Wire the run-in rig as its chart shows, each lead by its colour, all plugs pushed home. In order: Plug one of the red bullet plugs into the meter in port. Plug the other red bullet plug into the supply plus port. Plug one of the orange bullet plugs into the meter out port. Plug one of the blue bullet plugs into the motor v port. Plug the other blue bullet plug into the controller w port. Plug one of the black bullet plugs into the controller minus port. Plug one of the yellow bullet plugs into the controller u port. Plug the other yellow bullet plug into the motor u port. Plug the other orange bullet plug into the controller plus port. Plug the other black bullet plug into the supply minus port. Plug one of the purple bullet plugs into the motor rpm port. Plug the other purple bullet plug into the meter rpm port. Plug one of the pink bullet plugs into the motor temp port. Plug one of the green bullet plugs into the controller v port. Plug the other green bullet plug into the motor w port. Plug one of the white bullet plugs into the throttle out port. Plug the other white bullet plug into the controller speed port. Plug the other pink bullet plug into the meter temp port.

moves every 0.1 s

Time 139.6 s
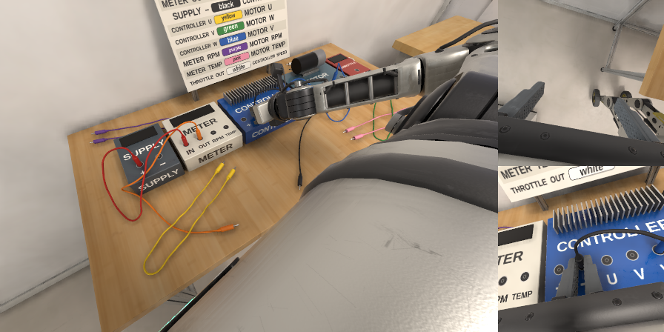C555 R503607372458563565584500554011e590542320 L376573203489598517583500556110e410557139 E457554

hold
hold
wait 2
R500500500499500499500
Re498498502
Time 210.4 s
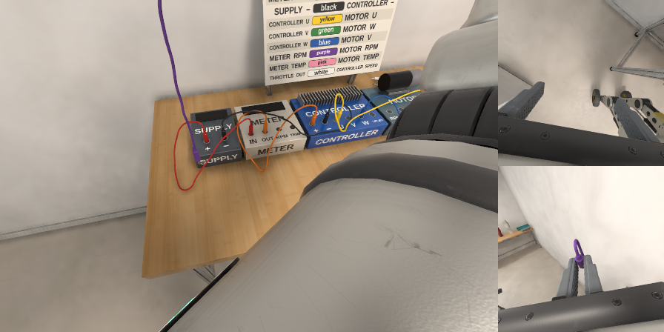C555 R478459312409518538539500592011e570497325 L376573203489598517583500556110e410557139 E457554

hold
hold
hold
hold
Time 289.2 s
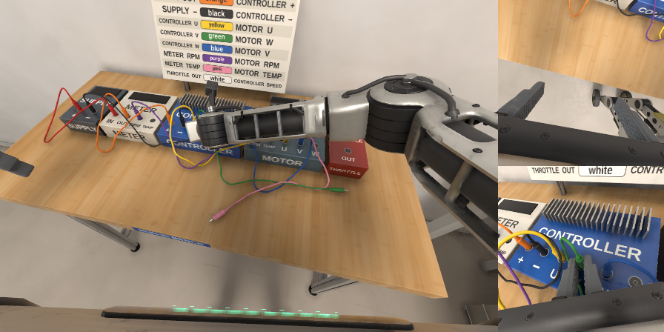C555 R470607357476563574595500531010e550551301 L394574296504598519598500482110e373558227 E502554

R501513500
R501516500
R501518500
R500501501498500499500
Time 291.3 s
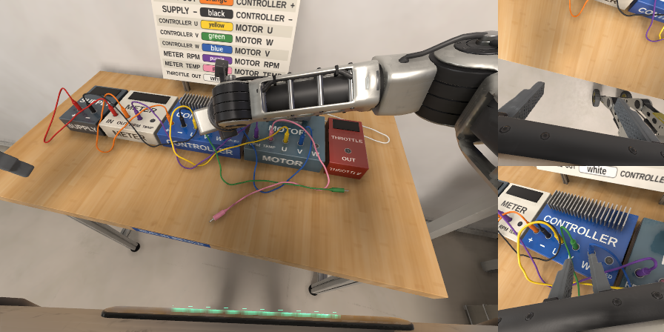C555 R478595346473574562592500540025e564538302 L394574296504598519598500482110e373558227 E502554

R523490486486489493500
R523492486486489493500
R524494487487489492500
R525496486488489491500
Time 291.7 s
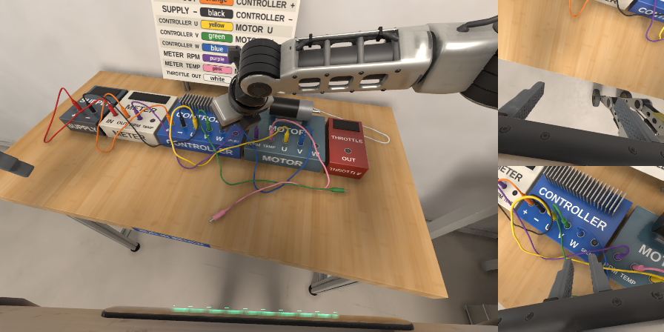C555 R488591340473587542584500554025e573532301 L394574296504598519598500482110e373558227 E502554

R525499486488489491500
R526501486488489491500
R527503486488489490500
R528506485489489489500e508495497
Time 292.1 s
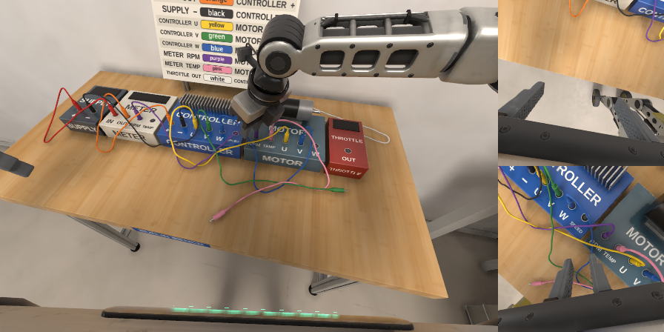C555 R501591333481596519573500569025e579529299 L394574296504598519598500482110e373558227 E502554

R528508486490489489500e505495498
R529509486490489489500e505497498
R530510486490489488500
R530510486491489487500
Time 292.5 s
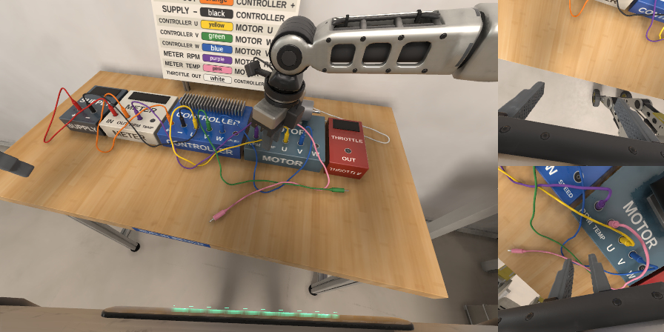C555 R512594327494600504562501579025e581528298 L394574296504598519598500482110e373558227 E502554

R529509486492489487500
R529509487492489487500
R529509487492489487500
R529510488493489487500
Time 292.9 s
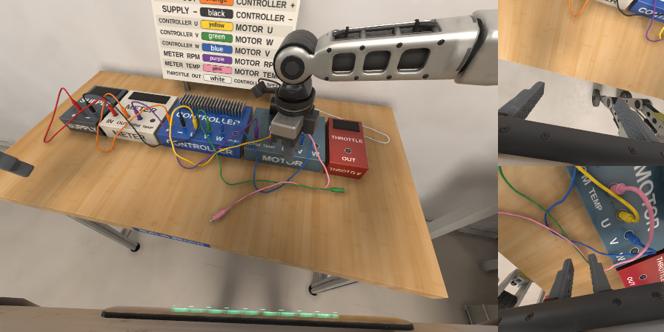C555 R526599321515598491546501589025e582528298 L394574296504598519598500482110e373558227 E502554

R527510489494489487500
R525511490495489487500e495500502
R523512491496490487500e492499503
R521513492496490487500
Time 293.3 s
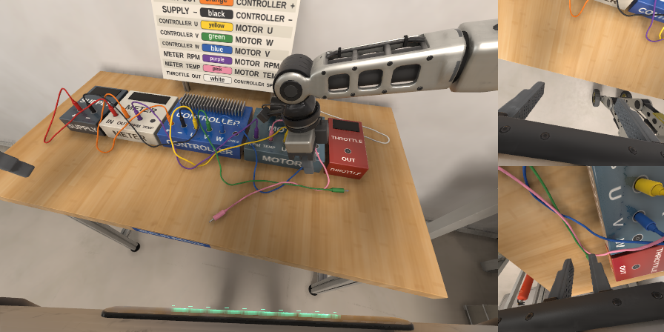C555 R536603317533594488533501594025e581529298 L394574296504598519598500482110e373558227 E502554

R519514493496490487500
R518515494497491487500
R516516495498491488500
R514516496498491488500
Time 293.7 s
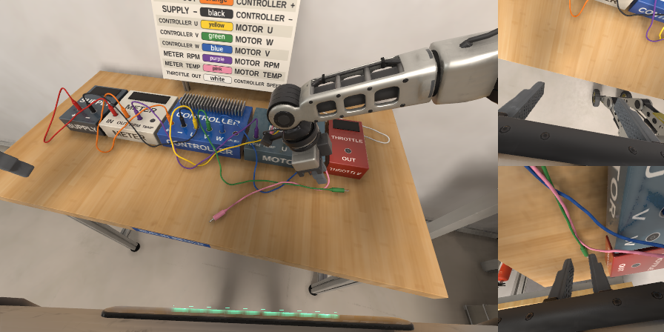C555 R544609314552585489520501598025e577531300 L394574296504598519598500482110e373558227 E502554

R512514496499492490500
R509510497499494493500
R505506498499496495500
hold
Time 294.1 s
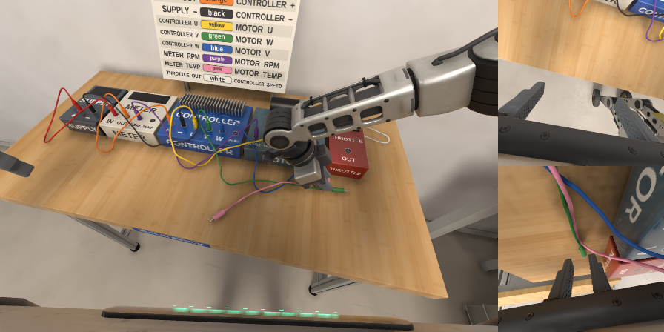C555 R549614312564577494509501600025e573534301 L394574296504598519598500482110e373558227 E502554

hold
hold
R508504501501500501500
R515508501
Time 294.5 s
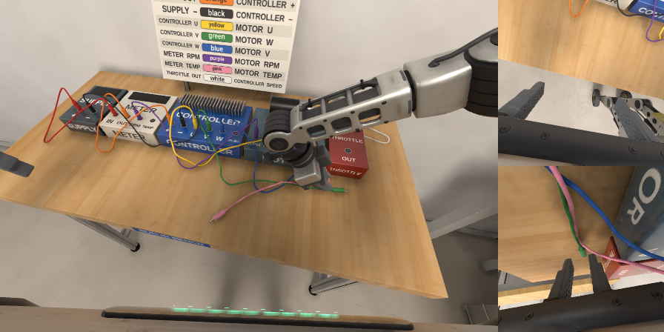C555 R550615312564577494508500600025e574535301 L394574296504598519598500482110e374558227 E502554

R519510500
R519511499501500500500
R514512499
R507513500
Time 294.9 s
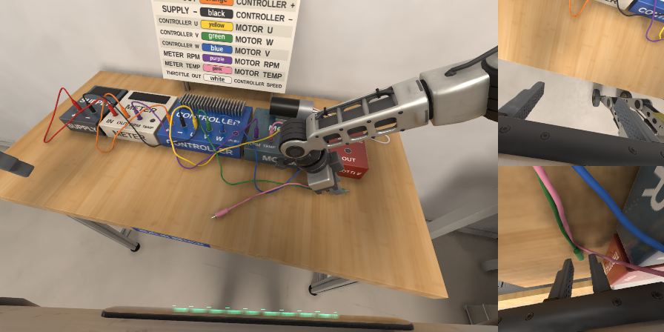C555 R557620312564577495508499600025e579536299 L394574296504598519598500482110e373558227 E502554

R503511500
R501507500
R500503500
hold
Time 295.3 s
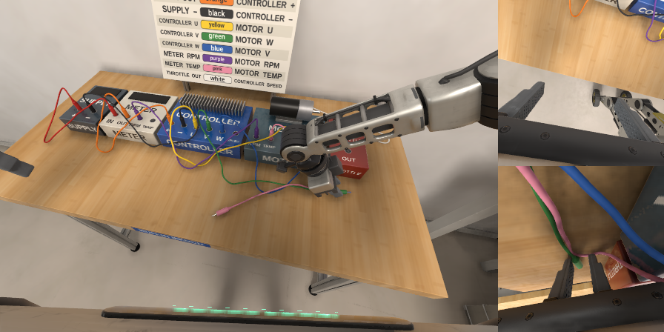C555 R558623312564577495508499600024e579538299 L394574296504598519598500482110e373558227 E502554

R500502500499500501475
hold
hold
R500501499500500500500
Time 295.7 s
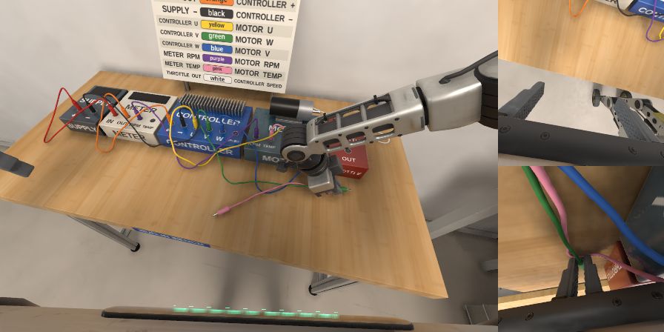C555 R558623312564577495508500600011e579538299 L394574296504598519598500482110e373558227 E502554

hold
hold
R500492499500501501500e502491500
R499481499500503503500
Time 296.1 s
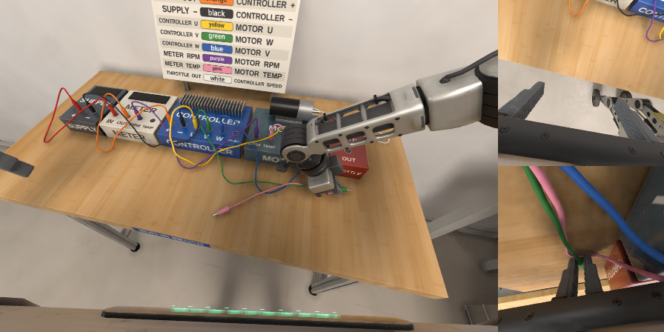C555 R558622312564577495508499600011e579537299 L394574296504598519598500482110e373558227 E502554

R498469500500506506500
R497465500501509508500
R496472501502512510500
R495483502502514512500
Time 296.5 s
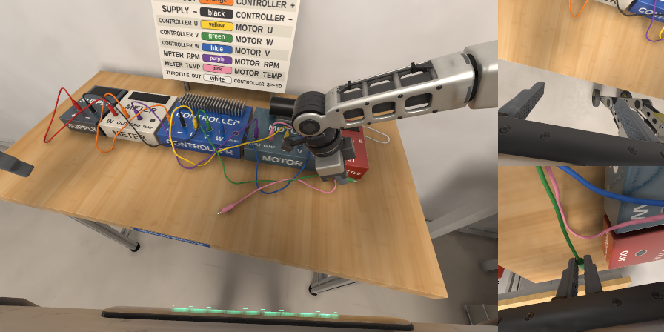C555 R557610312555583491518499598011e587529296 L394574296504598519598500482110e373558227 E502554

R494490503503514512500
R494491503504514512500
R493491503504514512500
R493492503505514512500
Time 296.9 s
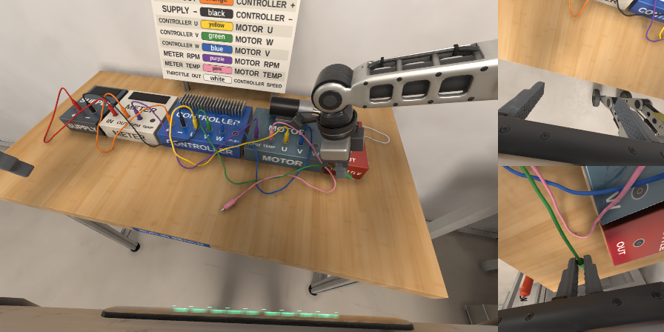C555 R554604313534593485541500591011e595527291 L394574296504598519598500482110e373558227 E502554

R494492504506514512500
R494491504507514511500e517494487
R494491505507514511500
R494491505507514511500
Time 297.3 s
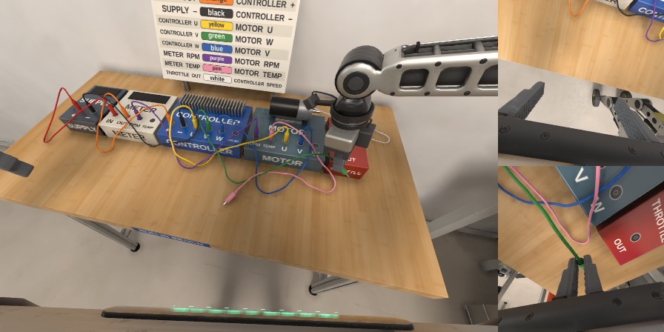C555 R551601315515598489559499581011e602526286 L394574296504598519598500482110e373558227 E502554

R494492505508514510500
R494492506509514509500
R494491506509514509500
R495491507509514509500
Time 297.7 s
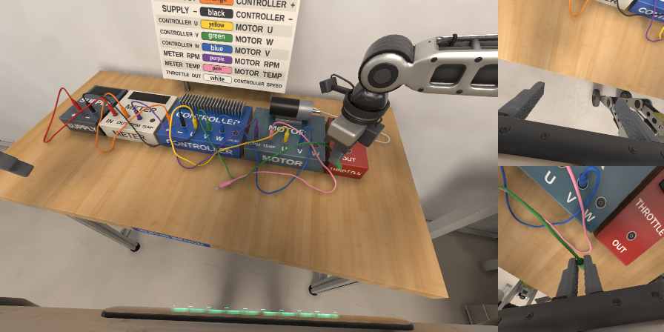C555 R549597317502600499573500568011e608526280 L394573296504598519598500482110e373558227 E502554

R495492507510514508500
R494492507511514508500
R494492507511514507500
R495492508511514506500
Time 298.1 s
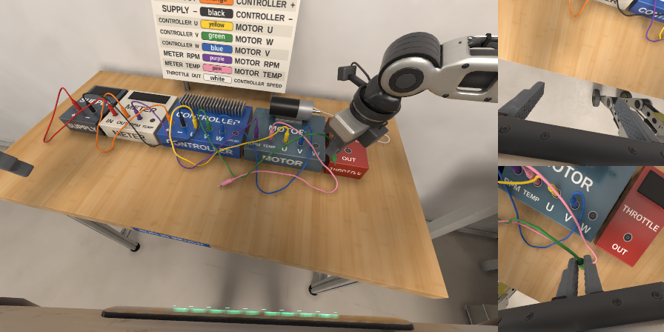C555 R546593321490598517587500549011e612526275 L394573296504598519598500482110e373558227 E502554

R495493508511513506500
R496493508512513506500
R496493508512514505500
R496493508512514504500
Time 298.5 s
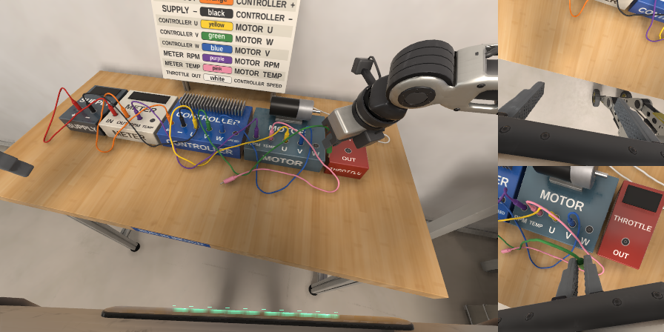C555 R544590324488592536595500531011e614527273 L394573296504598519598500482110e373558227 E502554

R496492508513514503500e497500503
R496492508513514502500e496498506
R497492509513514502500
R498493510513514501500
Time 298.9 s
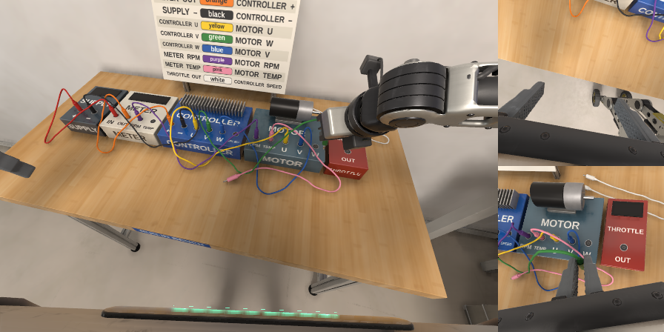C555 R543588327493585553599500513011e613528275 L394574296504598519598500482110e374558227 E502554

R501493514513514501500
R503494520513514500500
R505504522512514499500
R506515521511512499500
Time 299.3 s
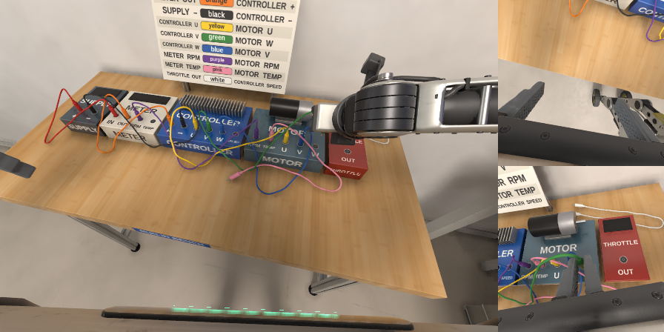C555 R543586334505573568600500492011e608532280 L394574296504598519598500482110e374558227 E502554

R505529513508509499500e488520511
R502537505505505499500e489521509
R501533500503503499500e491519506
R501523499502502500500e494513503
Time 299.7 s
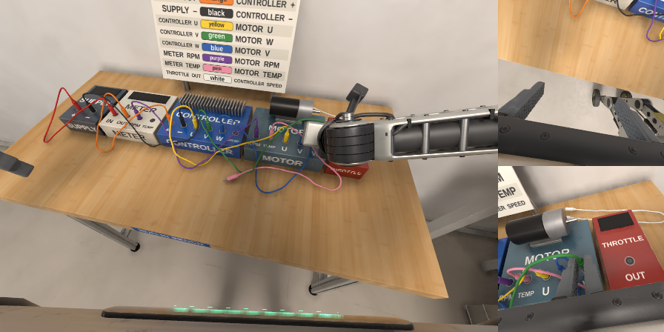C555 R545599339515565574598500480011e603540284 L394574296504598519598500482110e373558227 E502554

R500512499
R500505500
R500501500
hold
hold
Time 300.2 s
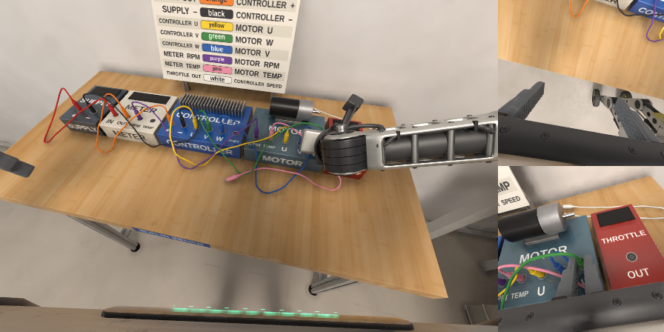C555 R545602339516564575598500479011e602541285 L394574296504598519598500482110e373558227 E502554

R501503501
R502505502
R502507502
R502509502
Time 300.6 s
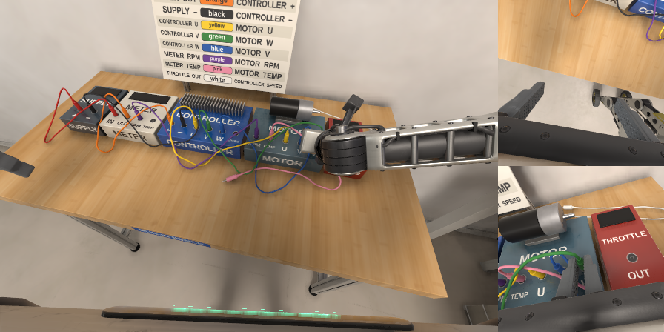C555 R545602340516563576598501479011e603542285 L394574296504598519598500482110e374558227 E502554

R502511501
R501514500
R501516499
R501518498
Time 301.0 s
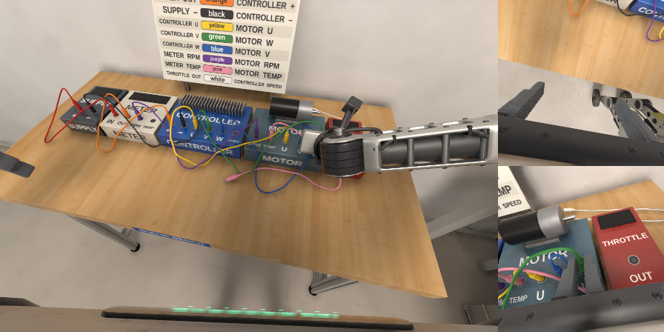C555 R546603341516561577598501479011e602543285 L394574296504598520598500482110e374558227 E502554

R501520497
R501520496
R500501501500500500500
hold
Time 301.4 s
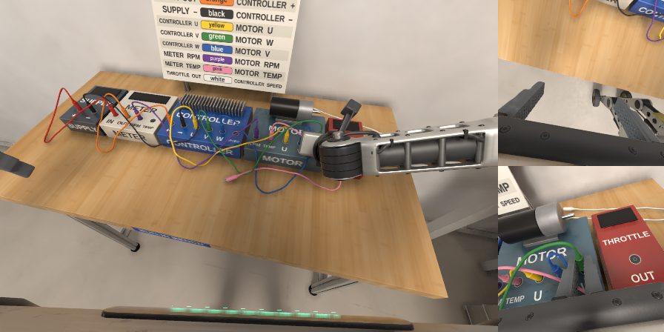C555 R545604341516561578598501479011e602544284 L394574296504598519598500482110e373558227 E502554

hold
hold
hold
hold
R500499500
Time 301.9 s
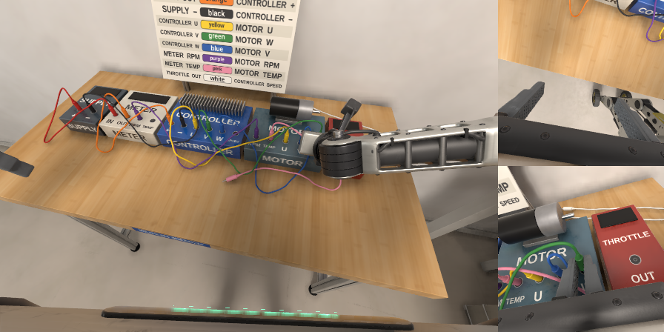C555 R545604341516561577598501479011e602544284 L394574296504598519598500482110e373558227 E502554

R500496498
R499494496 L500501500
R499496497
hold
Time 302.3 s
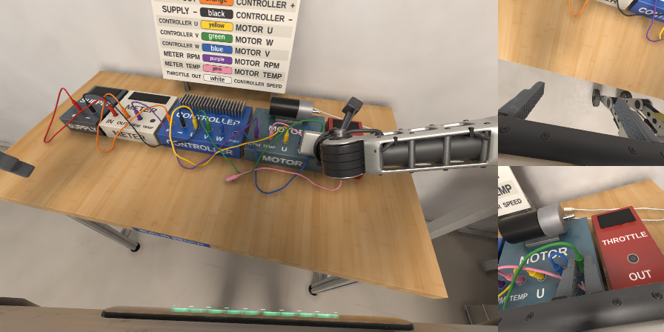C555 R545603340516561577598501479011e602543284 L394574296504598519598500482110e373558227 E502554

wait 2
R500501500
R500503500
R500505500
R500505500
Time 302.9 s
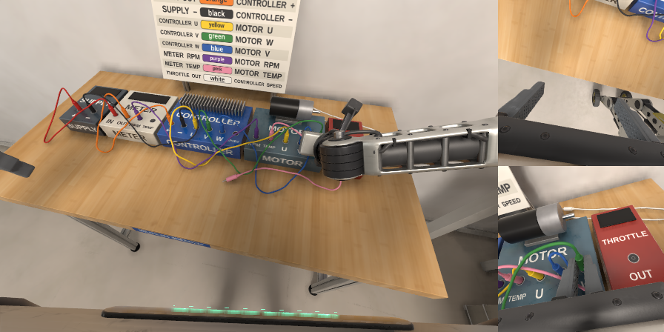C555 R545603340516561577598501479011e602544284 L394574296504598519598500482110e373558227 E502554

R500506500
R500506500
R500508500
R500510500
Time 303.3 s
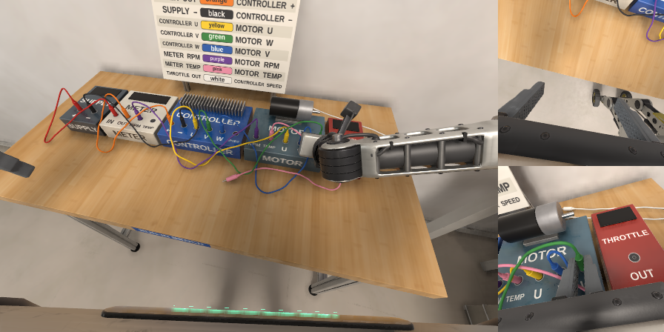C555 R545605340516560578598501479011e602545285 L394574296504598519598500482110e374558227 E502554

R500512500
R500515499
R500517499
R500501500499500500500
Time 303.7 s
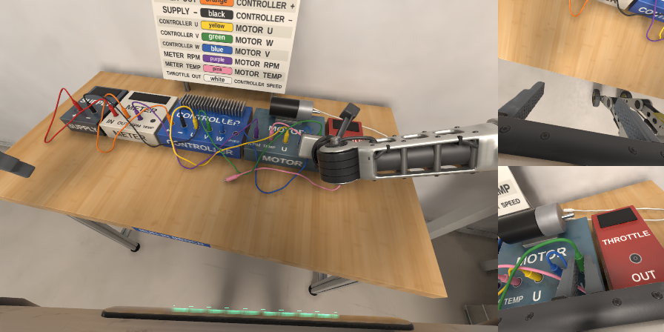C555 R546605341517558579598501479011e602546285 L394574296504598520598500482110e374558227 E502554

R499499498497500500500
hold
hold
hold
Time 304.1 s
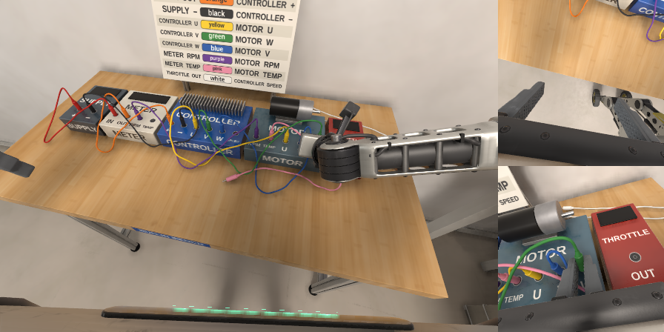C555 R545605340517561578598500479011e602546284 L394574296504598519598500482110e373558227 E502554

hold
R500496500502499500500
R501493500505499500500
R501495500507500499500
R501499500507501498500
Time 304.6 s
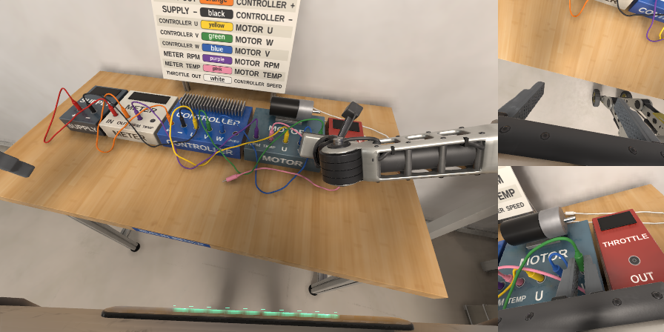C555 R545603340517556581598501479011e602546284 L394574296504598519598500482110e373558227 E502554

R500500501507500498500
R501499501508500498500
R501499500508500499500
R500500500508500499500e495505502
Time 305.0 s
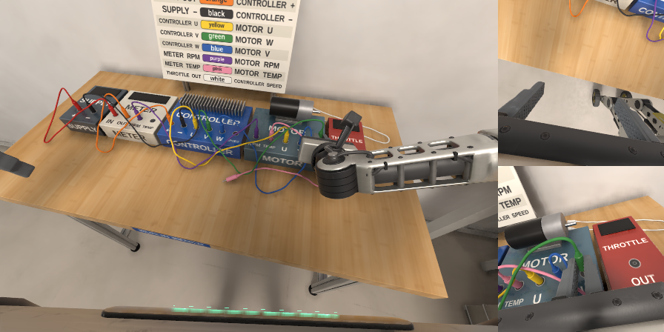C555 R546603340518546587598501479011e601549284 L394574296504598519598500482110e373558227 E502554

R500501500508500498500
R500501501508500498500
R500503501507500499500
R501503501506500499500
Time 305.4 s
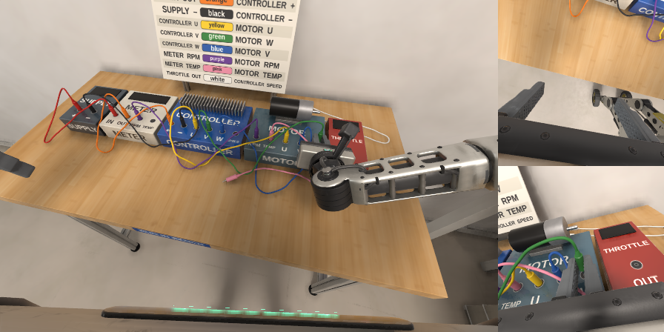C555 R546603341519535592598501479011e599552284 L394574296504598519598500482110e373558227 E502554

hold
R500501500
hold
hold
R500500500501501500500
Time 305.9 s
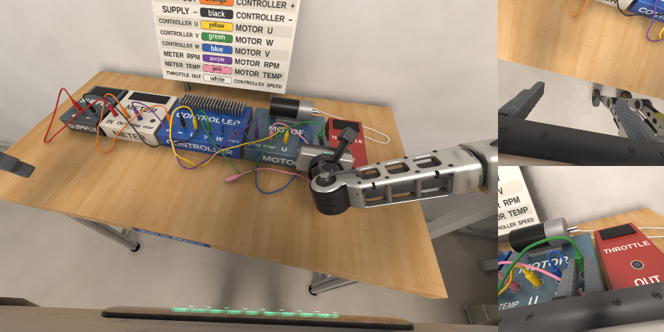C555 R546604341519532593598501479011e599553284 L394574296504598519598500482110e373558227 E502554

R500500501501501499500
R500501502501501499500
R500503501
R500504500
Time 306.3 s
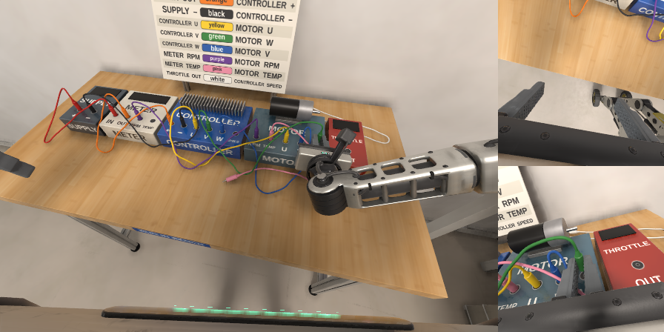C555 R546604341521531593598500478011e598554285 L394574296504598519598500482110e373558227 E502554

R500505500
R500506500
R500509500500500500500
R500511500
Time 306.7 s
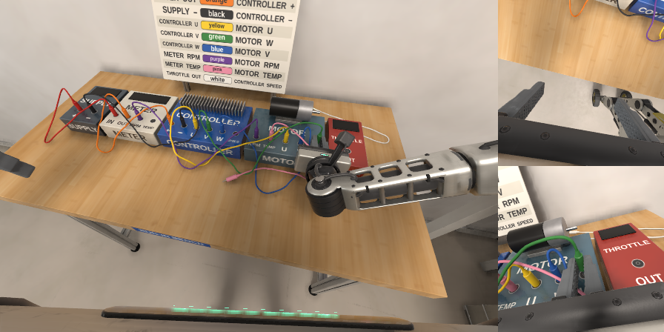C555 R546605341521529593598500478011e597555285 L394574296504598519598500482110e374558227 E502554

R500513501
R500515501
R500498502499500500500
hold
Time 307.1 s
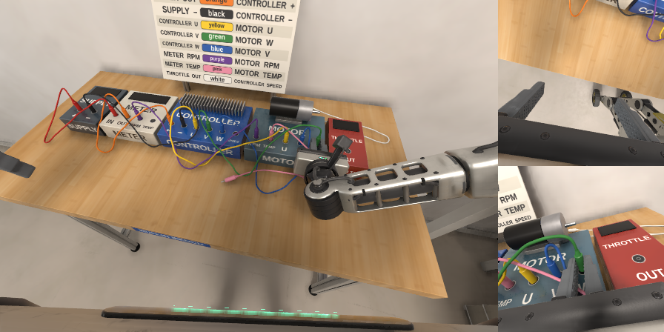C555 R546607341521529593597500478011e597556285 L394574296504598519598500482110e374558227 E502554

hold
R500497501
hold
hold
hold
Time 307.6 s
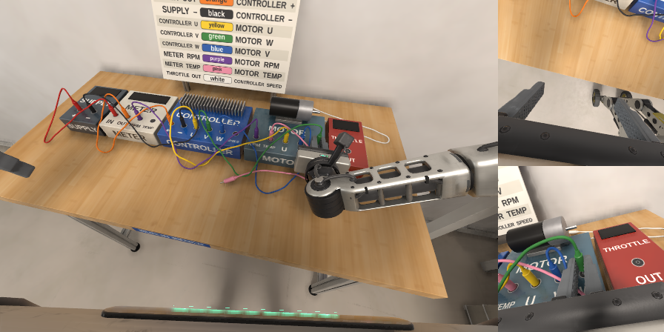C555 R546605341522529593597500477011e597556285 L394574296504598519598500482110e373558227 E502554

R500500501499499500500
R500500500
hold
R500502500
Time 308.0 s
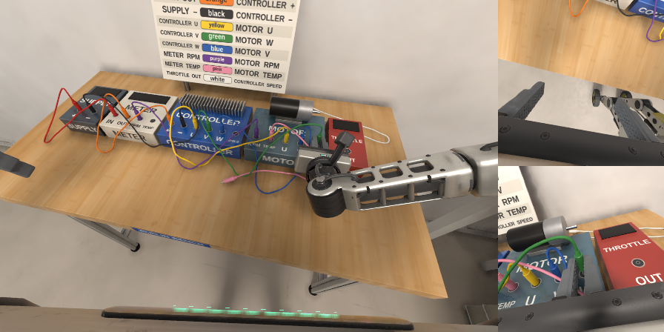C555 R546605341521530593598500478011e598555284 L394574296504598519598500482110e373558227 E502554

R500504500
R500506500
R500507499
R500508499
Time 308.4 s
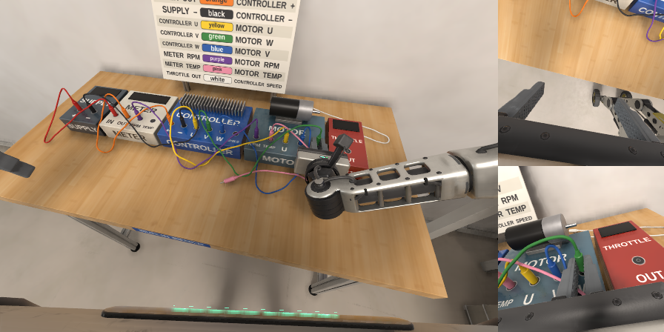C555 R546607341521529593598500478011e597556284 L394574296504598519598500482110e374558227 E502554

R500508499
R500510500
R500512500
R500512500
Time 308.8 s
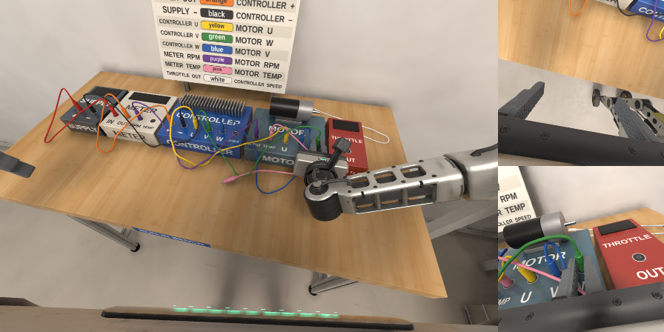C555 R546608341521528594598500478011e597558284 L394574296504598519598500482110e374558227 E502554

R500512499
R500514500497500501500e497502501
R500501501500500500500
hold
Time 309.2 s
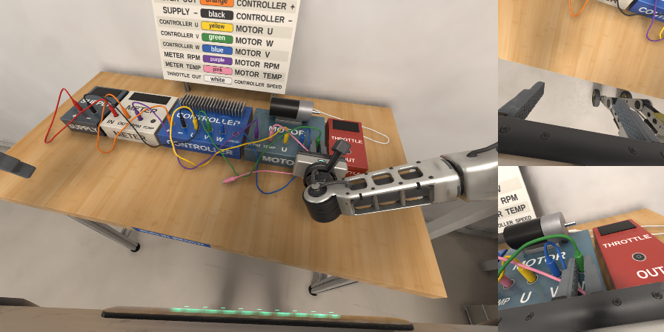C555 R546609341522527594597500477011e596558285 L394574296504598519598500482110e374558227 E502554

hold
hold
hold
hold
hold
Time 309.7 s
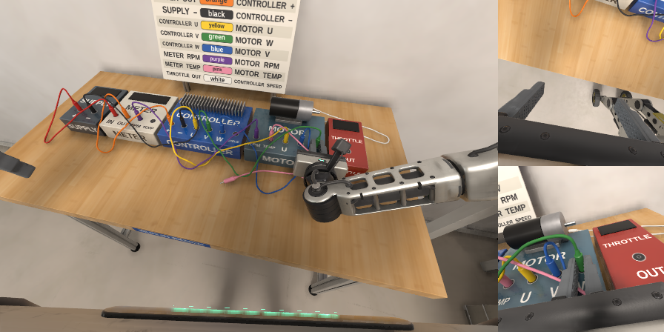C555 R546609341521527594597500478011e596558284 L394574296504598519598500482110e374558227 E502554

R500501501500500500514
R500501501500500500513
hold
R499498496
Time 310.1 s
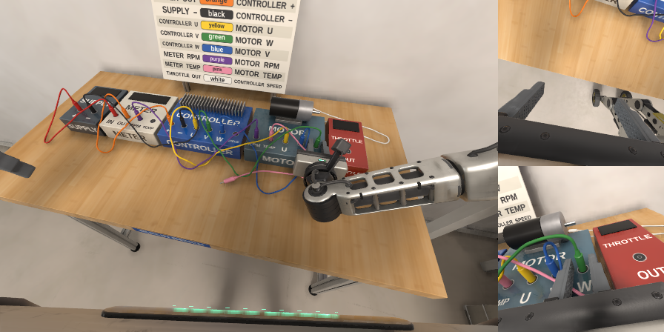C555 R546609341521527594597500478024e596558284 L394574296504598519598500482110e374558227 E502554

R498494489
R496487481499500500500
R494479475497500500500
R495471475494500501500
